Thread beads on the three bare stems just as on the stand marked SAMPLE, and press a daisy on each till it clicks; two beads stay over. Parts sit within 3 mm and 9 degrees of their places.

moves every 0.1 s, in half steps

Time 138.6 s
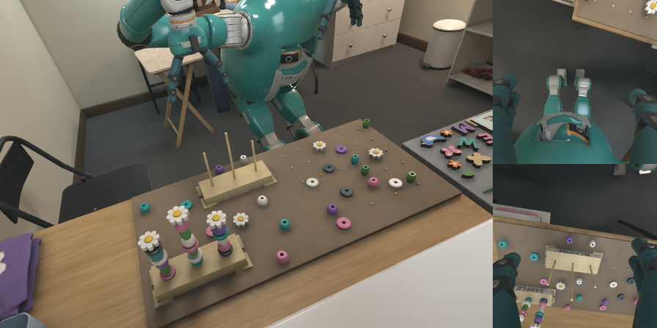C540 R460581424500600499583501555126t500425646i512574647m488574647e413557471 L562575484499600500416500445126t500575645i512426647m488426647e623533525

hold
B500499500
B501497500
B502494500
B503490500
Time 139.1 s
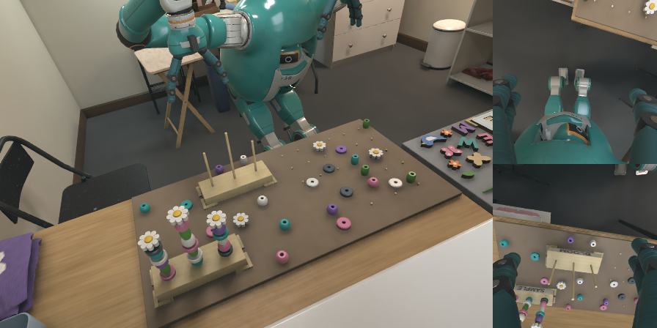C540 R459581423500600499583501555126t500425646i512574647m488574647e412557470 L561575483499600500416500445126t500575645i512426647m488426647e622533524

B503486500
B504484500
B505481500
B506478500
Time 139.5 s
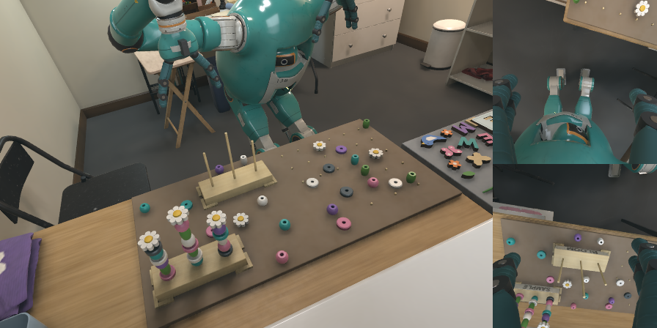C540 R455581418500600499583501555126t500425646i512574647m488574647e407557465 L556575478499600500416500445126t500575645i512426647m488426647e617533518

B506475500
B507473500
B508471501
B508469501
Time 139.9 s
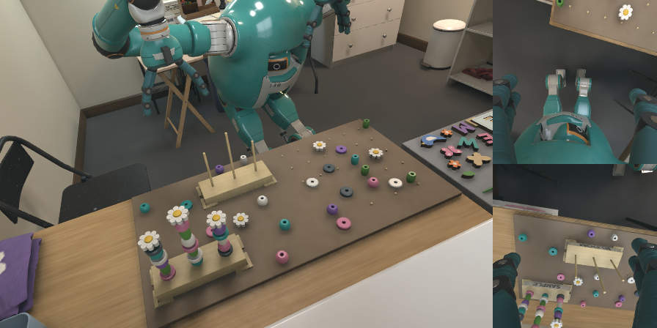C540 R447581409500600499583501555126t500425646i512574647m488574647e399557456 L548575469499600500417500445126t500575645i512426647m488426647e609533510

B508467500
B509465500
B510463500
B510462500
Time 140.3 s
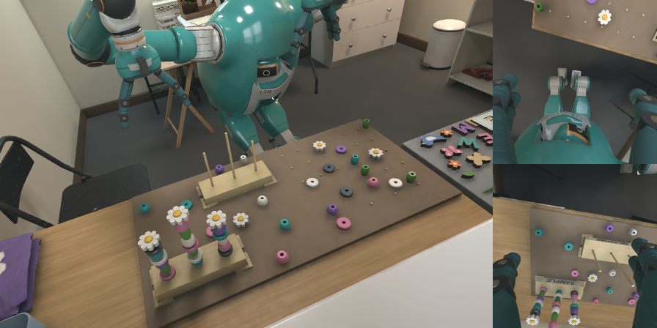C540 R436581397500600499583501555126t500425646i512574647m488574647e389557445 L538575458499600500417500445126t500575645i512426647m488426647e599533498

B510462500
B510461501
B510461501
B510461500
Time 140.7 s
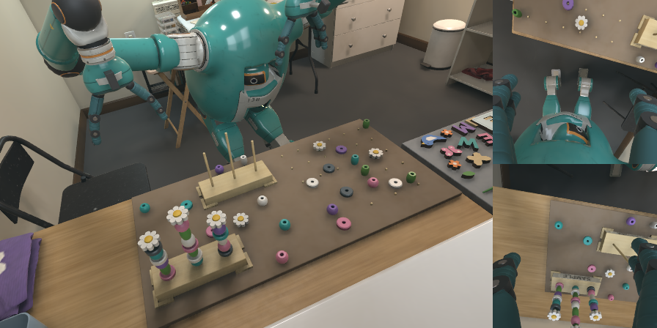C540 R425581384500600499583501555126t500425646i512574647m488574647e377557431 L526575445499600500417500445126t500575645i512426647m488426647e587533485

B510461500
B510461500
B510462500
B509463500
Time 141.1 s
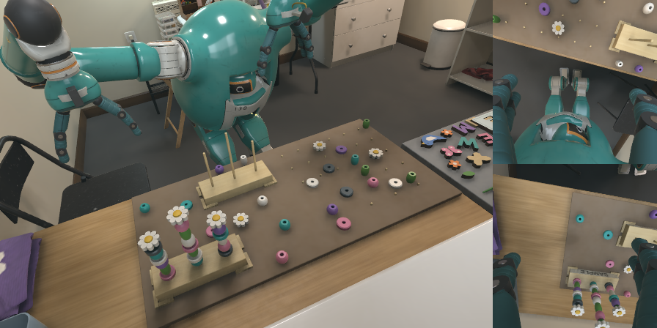C540 R413581371500600499583501555126t500425646i512574647m488574647e366557419 L515575432499600500417500445126t500575645i512426647m488426647e576533472

B509464500
B509466501
B508468501
B508470500
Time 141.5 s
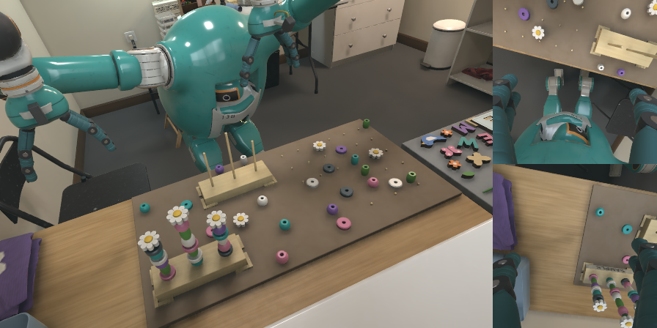C540 R403581359500600499583501556126t500425646i512574647m488574647e355557407 L504575420499600500417500445126t500575645i512426647m488426647e565533461

B507472500
B507475500
B506478500
B505480500
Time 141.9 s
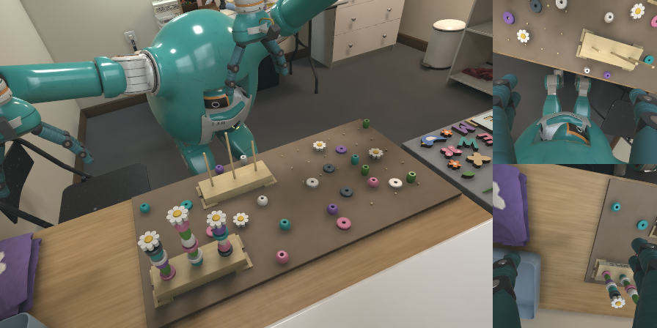C540 R395581351500600499583501555126t500425646i512574647m488574647e348557398 L497575412499600500417500445126t500575645i512426647m488426647e558533452

B504483500
B504486500
B503489500
B502492500
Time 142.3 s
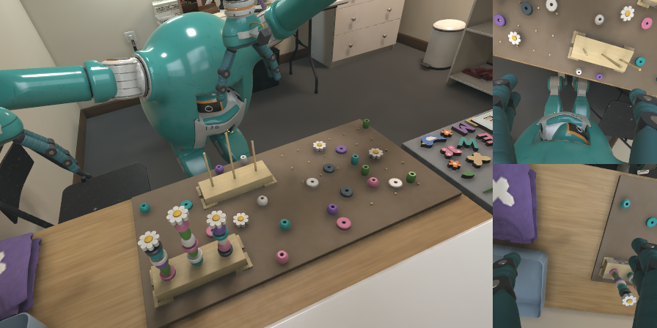C540 R391581346500600499583501556126t500425646i512574647m488574647e343557393 L492575407499600500417500445126t500575645i512426647m488426647e553533447

hold
hold
hold
hold
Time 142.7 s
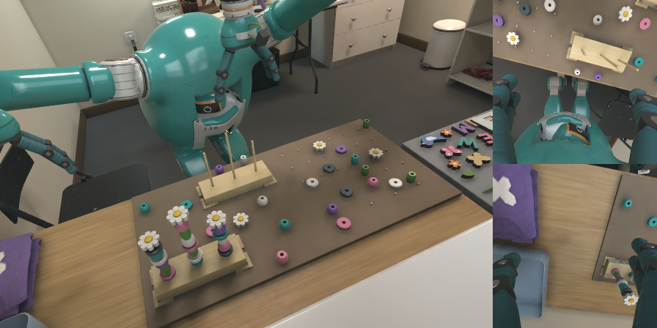C540 R390581345500600499583501555126t500425646i512574647m488574647e343557393 L492575406499600500417500445126t500575645i512426647m488426647e553533447

hold
hold
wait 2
R502502499
R502504499
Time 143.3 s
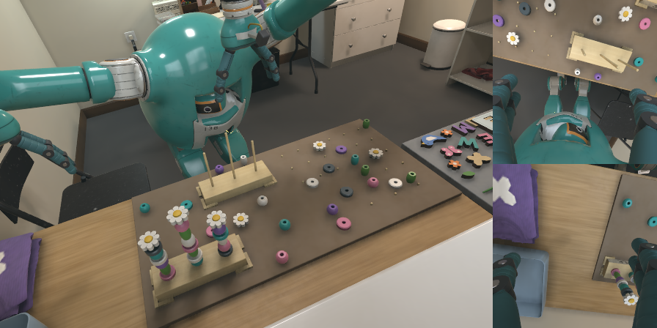C540 R390581345500600499583501555126t500425646i512574647m488574647e343557393 L492575406499600500417500445126t500575645i512426647m488426647e553533447

R502504499
R503506501502500499500e501508496
R504506501501498497500e501510496
R506508498501498497500e501508496
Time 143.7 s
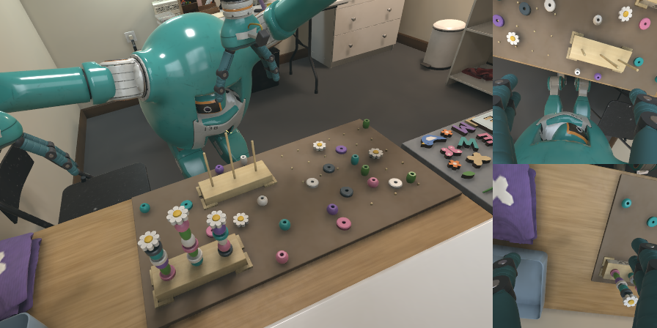C540 R391583345501600500583500556126t500425646i512574647m488574647e343558392 L492575406499600500417500445126t500575645i512426647m488426647e553533447

R506508500e501508496
R508508499502500499500e504506492
R508510499502498499500e504508492
R510512499e504508492
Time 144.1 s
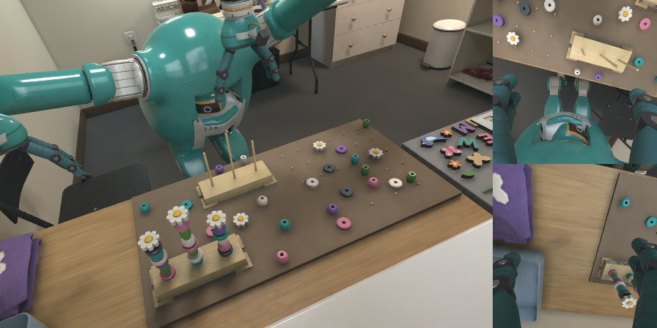C540 R393584345501600501582499557126t500425646i512574647m488574647e343560391 L492575406499600500417500445126t500575645i512426647m488426647e553533447

R510512499501498497500e502512493
R510512499501498497500e504508492
R512512498501498497500e504510492
R515512499502498499500e505510490
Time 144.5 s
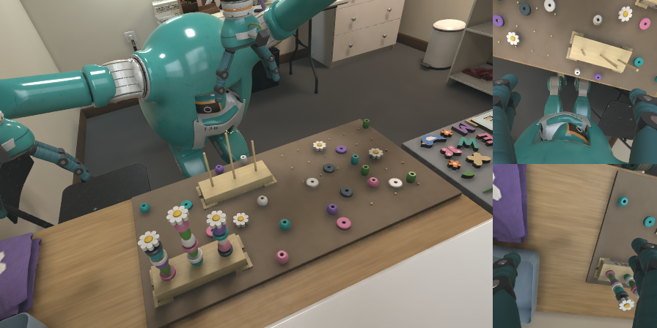C540 R395587345502600502582497558126t500425646i512574647m488574647e344562389 L492575406499600500417500445126t500575645i512426647m488426647e553533447

R516512499502496499500e508510487
R516512499502496499500e505512490
R516514499501498497500e507510489
R518512498501498497500e507508489
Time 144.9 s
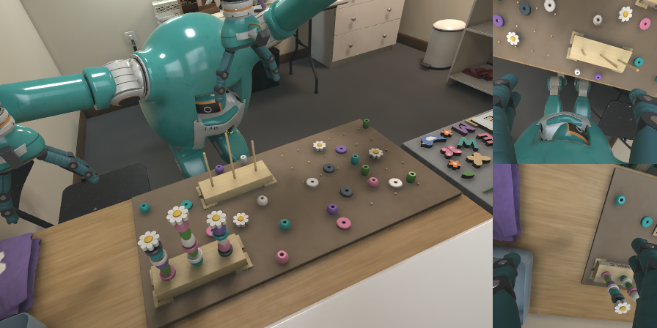C540 R399590344503600503580496559126t500425646i512574647m488574647e345564387 L492575406499600500417500445126t500575645i512426647m488426647e553533447

R520512498502496499500e510508486
R521510499502496499500e510508486
R521510499502496499500e510508486
R520510498500496500500e512506485
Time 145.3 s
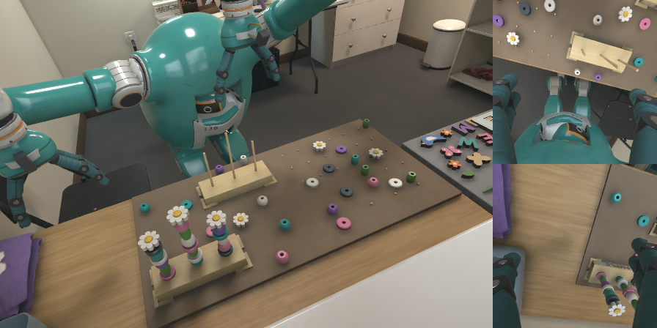C540 R403592344503600504579495561126t500425646i512574647m488574647e348566384 L492575406499600500417500445126t500575645i512426647m488426647e553532447

R522508497500496500500e512506485
R523508499500496500500e511502488
R521506499500496500500e513500487
R521506499501496502500e511502488
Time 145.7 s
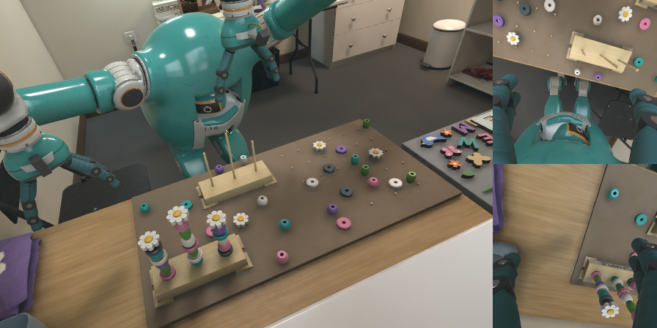C540 R407594344503600504577495564126t500425646i512574647m488574647e350566381 L492575406499600500417500445126t500575645i512426647m488426647e553533447

R523504499e513498487
R522502497498498501500e513498487
R520502498498496501500e515498487
R519500500e513494489
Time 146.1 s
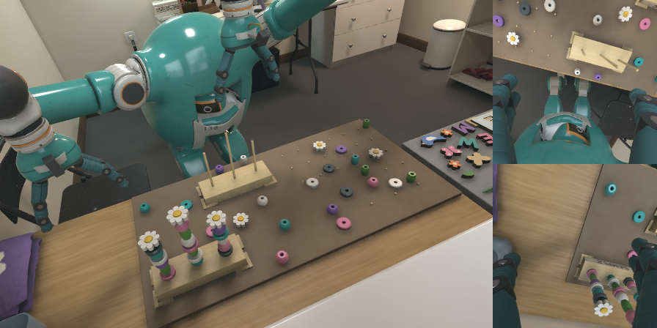C540 R412594343501600504576497565126t500425646i512574647m488574647e353566378 L492575406499600500417500445126t500575645i512426647m488426647e553533447

R517500501499498503500e513494489
R516498499499498503500e513494489
R516496499499498503500e511496490
R515496499e510492492
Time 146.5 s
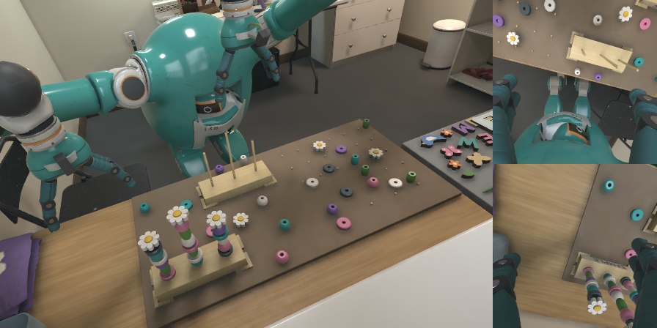C540 R415594343499600503575498566126t500425646i512574647m488574647e356564376 L492575406499600500417500445126t500575645i512426647m488426647e552533447

R514496497498500501500
R512494498497500503500e509488495
R511494501e509490495
R511494501498500501500e506490498
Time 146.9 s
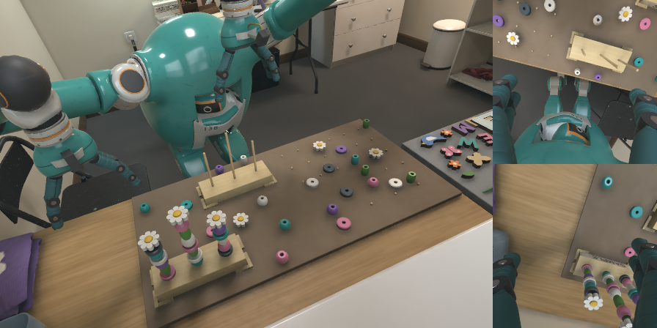C540 R418593343498600501575501566126t500425646i512574647m488574647e358562375 L492575406499600500417500445126t500575645i512426647m488426647e553533447

R508494499498500501500e504486501
R506492500496502501500e504484501
R504492501e504486501
R504494501498502501500e503488501
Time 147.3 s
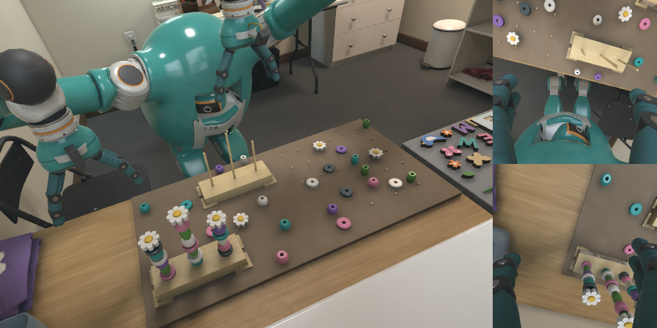C540 R419591343497600500576502565126t500425646i512574647m488574647e359559375 L492575406499600500417500445126t500575645i512426647m488426647e553532447

R503494501e503486503
R503492501499502503500e503488501
R501492502e503492501
R501494502498502501500e497492505
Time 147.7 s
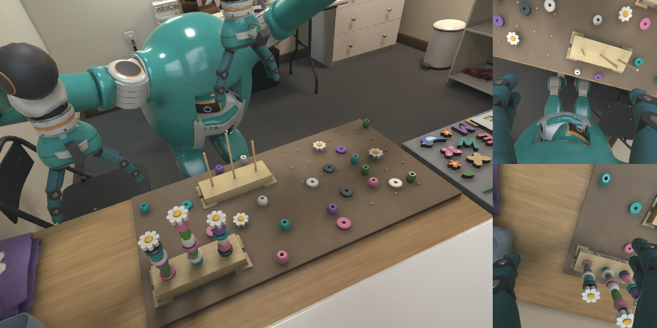C540 R420590343496600499576504564126t500425646i512574647m488574647e359557375 L492575406499600500417500445126t500575645i512426647m488426647e553533447

R501496502e497492505
R499496504500504500500e497492505
R499496504e497494505
R499496503499502498500e497494505
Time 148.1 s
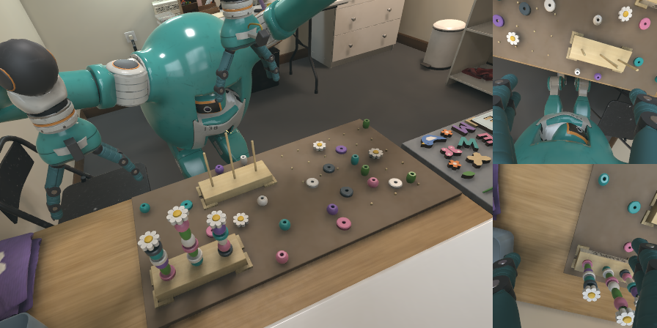C540 R419589344496600498578504563126t500425646i512574647m488574647e359555376 L492575406499600500417500445126t500575645i512426647m488426647e553533447

R499496503499502498500e498494507
R499496504
R499496504500502500500
hold
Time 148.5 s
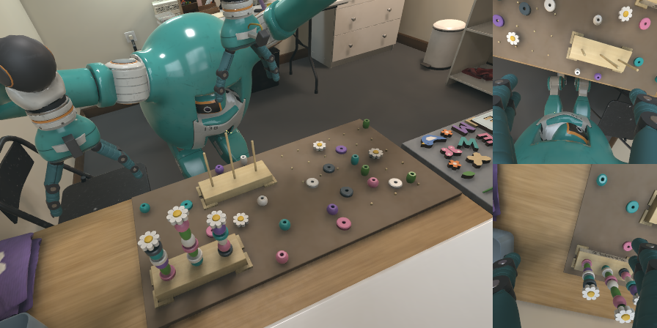C540 R419588345497600498579503562126t500425646i512574647m488574647e358554377 L492575406499600500417500445126t500575645i512426647m488426647e553533447

R499500503500502500500
R499500504499502498500
R499498504501502497500
R499498504
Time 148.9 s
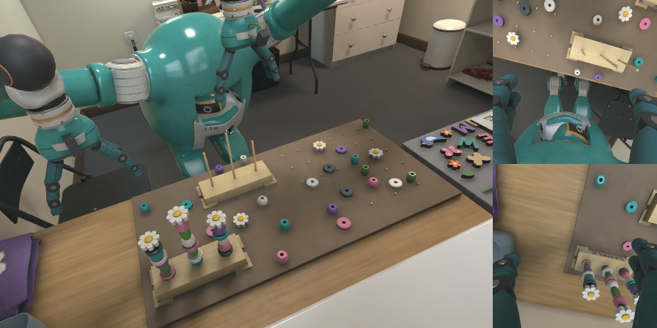C540 R419588346498600499580502560126t500425646i512574647m488574647e358554378 L492575406499600500417500445126t500575645i512426647m488426647e553533447

R499500504500502500500
R499502504500502500500
hold
R499500503501500497500
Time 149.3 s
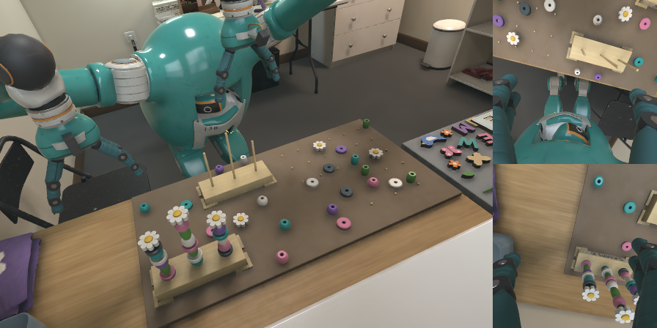C540 R419588346498600499580502560126t500425646i512574647m488574647e357554378 L492575406499600500417500445126t500575645i512426647m488426647e553533447

R499500504
hold
R501500502
R501500502500502500500
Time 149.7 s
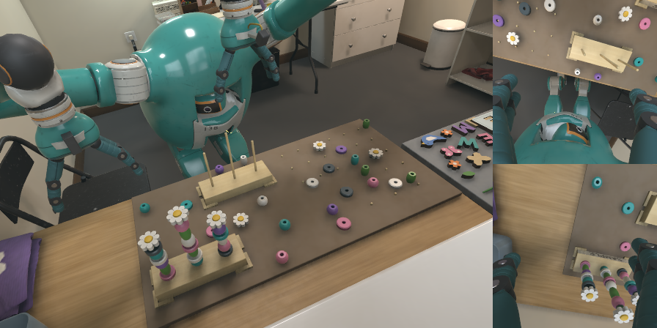C540 R419588347499600499580501560126t500425646i512574647m488574647e357554379 L492575406499600500417500445126t500575645i512426647m488426647e553533447

hold
hold
hold
R501502502
hold
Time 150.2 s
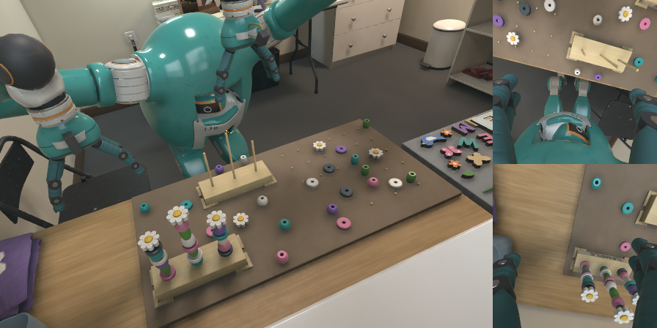C540 R419588347499600499581501559126t500425646i512574647m488574647e357554379 L492575406499600500417500445126t500575645i512426647m488426647e553533447

R500500500
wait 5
R503502501
hold
hold
hold
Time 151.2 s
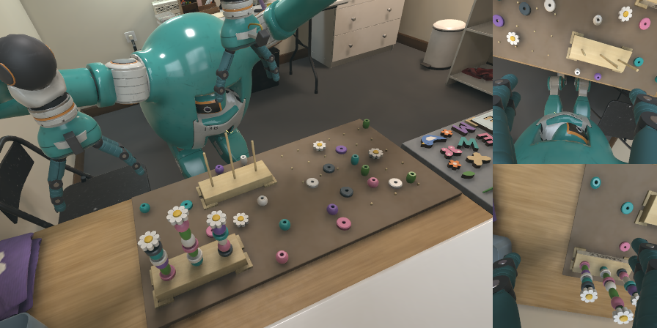C540 R419589347499600499581501559126t500425646i512574647m488574647e357554379 L492575406499600500417500445126t500575645i512426647m488426647e553533447

R508492506502498499500t500507500i500493500m500493500 L512504498500492500500t500492500i500508500m500508500
R524488515t500512500i500488500m500488500 L528512497500484500500t500488500i500512500m500512500
R552496529500498500500t500511500i500489500m500489500 L551534494500476500500t500489500i500511500m500511500
R577510542500496500500t500509499i500490499m500490499 L566554491500472500500t500491500i500511500m500511500
